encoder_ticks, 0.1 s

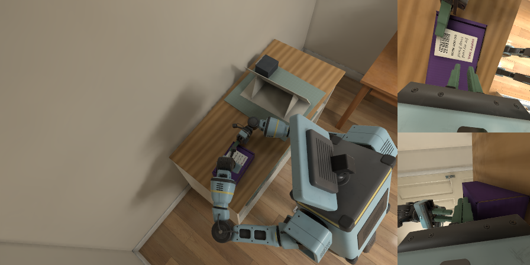R joints 67 3 -32 53 105 -67 -4, 592 65 85, 1 99 -12, 14 -12 -98, 0. L joints 96 42 -70 103 88 -82 -26, 506 139 137, 4 -35 -94, -99 -11 0, 18. Torso joints 438. Base. Camera 172 479 1562, 39 -23 -89, -73 -66 -16
2809,2079,1683,2652,3246,1288,2004,0,3136,2522,1246,3217,3047,1117,1756,18,438,0,0,2048

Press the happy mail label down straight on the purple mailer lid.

2810,2079,1683,2653,3246,1288,2004,0,3131,2459,1215,3190,3013,1143,1788,18,438,0,0,2048
